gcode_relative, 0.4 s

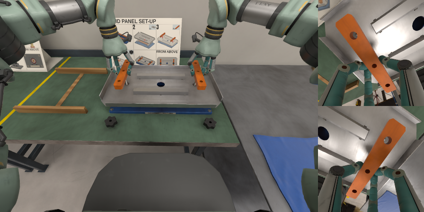R 584 -184 984, -1 5 -100, -5 -100 -5, 22, tips 0 -29 147, 7 12 141, -6 12 140. L 590 169 984, -1 -5 -100, -5 -100 5, 22, tips 0 28 147, 6 -13 141, -6 -13 141. Base. Head 0 48. Camera 108 0 1295, 66 0 -75, 0 -100 0

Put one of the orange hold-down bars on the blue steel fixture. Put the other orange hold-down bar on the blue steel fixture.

T1 G91 G1 X-0.6 Y-0.1 Z-6.0 A-0.3 B0.2 C0.2 S7.5
T1 M100 (index) 1.1 -0.1 1.0
T1 M100 (middle) -1.0 -0.1 1.0
T2 G91 G1 X0.7 Y-0.1 Z-6.3 A0.2 B-0.3 C0.4 S7.6
